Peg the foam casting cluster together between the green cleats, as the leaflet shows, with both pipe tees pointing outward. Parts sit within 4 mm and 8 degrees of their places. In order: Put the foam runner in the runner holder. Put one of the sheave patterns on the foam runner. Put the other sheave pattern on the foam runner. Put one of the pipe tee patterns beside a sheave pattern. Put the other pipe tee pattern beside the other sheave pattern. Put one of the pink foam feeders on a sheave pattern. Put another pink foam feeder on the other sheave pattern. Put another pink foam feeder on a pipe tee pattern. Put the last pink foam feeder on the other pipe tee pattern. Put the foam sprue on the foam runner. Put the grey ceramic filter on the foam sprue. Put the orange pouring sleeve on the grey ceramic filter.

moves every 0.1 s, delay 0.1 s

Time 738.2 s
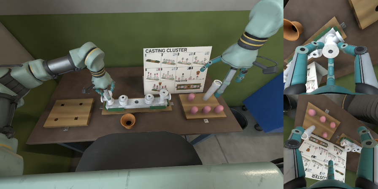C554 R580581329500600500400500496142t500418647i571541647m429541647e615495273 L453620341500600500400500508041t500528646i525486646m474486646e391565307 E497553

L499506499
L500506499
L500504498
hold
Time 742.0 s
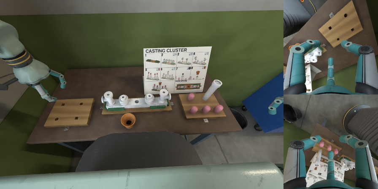C553 R620591288500600500401500486052t500464647i529517647m471517647e633510223 L404591323500600500400500508063t500540646i534481646m466480646e360547270 E497553

R464556520500483500500t500502500m499500500
R459548527501481500500i502501501
R461536529501481500500e522563550
R465524528501483500500e519573543
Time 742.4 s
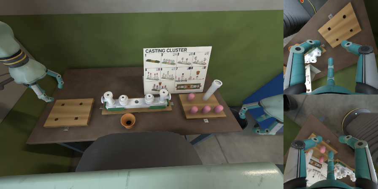C553 R609608296500600499406500467051t500466647i529517647m471517646e640524238 L403591323500600500400500508063t500540646i534481646m466480646e360547269 E497553

R470516526501486500500e515586537
R474512524501487500500e508604536
R473512526501487500500e497616542
R469513528500486501500e486607549
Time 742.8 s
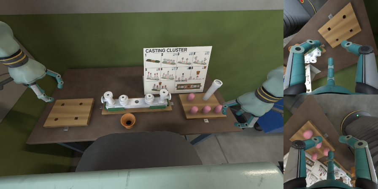C553 R600612304500600500412500452052t500466647i529517647m471517647e644552249 L403591323500600500400500508063t500540646i534481646m466480646e360547269 E497553

R464515533500483501500
R457518538500478500500 L500499499
R454521543500474499500e469538566
R455524542500476499500e470523561
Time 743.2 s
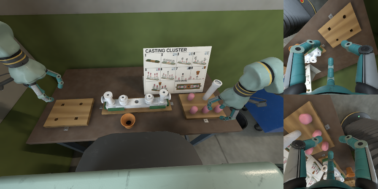C553 R588619316499600500424499435052t500466647i529517647m471517647e636576267 L403591323500600500400500508063t500540646i534481646m466480646e360547269 E497553

R460525538501482499500e473513551
R472522526501489500500e481509533
R483517515e488506519
R492511506e494503509
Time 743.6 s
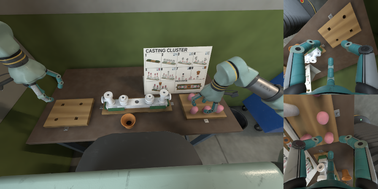C554 R579626326500600500435500424052t500466647i529517647m471517647e630579279 L403591322500600500400500508063t500540646i534481646m466480646e360547268 E497553

R496507502
R499503501
hold
R500500500
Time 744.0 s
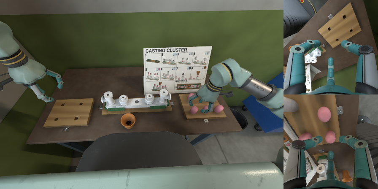C554 R577628327500600500436500423052t500466647i529517647m471517647e629579280 L403591322500600500400500508063t500540646i534481646m466480646e360547269 E497553

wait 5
R501498498
L501498499
hold
R500498498
hold
L500499499
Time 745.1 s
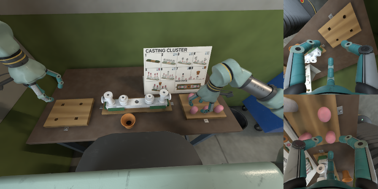C554 R577628327500600500436500423052t500466647i529517647m471517647e629579280 L403591322500600500400500508063t500540646i534481646m466480646e360547269 E497553

hold
R500500499
R500506499
R500513499
R500522500
R499528500t500505500i495497500m504498500
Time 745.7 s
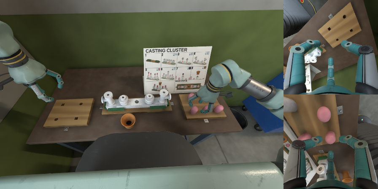C554 R577630327500600500436500423052t500466647i529517647m471517647e629581279 L403591322500600500400500508063t500540646i534481646m466480646e360547269 E497553

R499528500t500511500m510495500
R499524499t500507500i495497500m509495500
R499515499t500505500i495497500m504498500
R500507499i498499499m501499499
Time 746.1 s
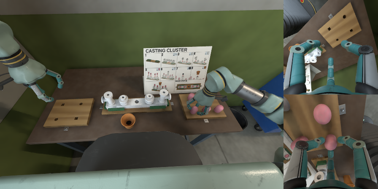C554 R577639327500600500436500423036t500474647i524514647m478512647e628585278 L403591322500600500400500508063t500540646i534481646m466480646e360547269 E497553

Rt500505499i494497498m505497498
Rt500505498i494497497
Rt500505498m506497498
Ri495497498
hold
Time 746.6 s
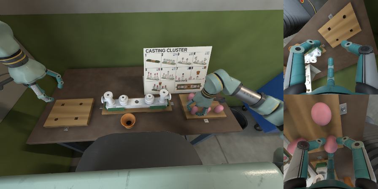C554 R577640327500600500436500423032t500477646i521513646m480512646e628585278 L403591322500600500400500508063t500540646i534481646m466480646e360547269 E497553

hold
R500492499
R499485499
R493477498
R484472497
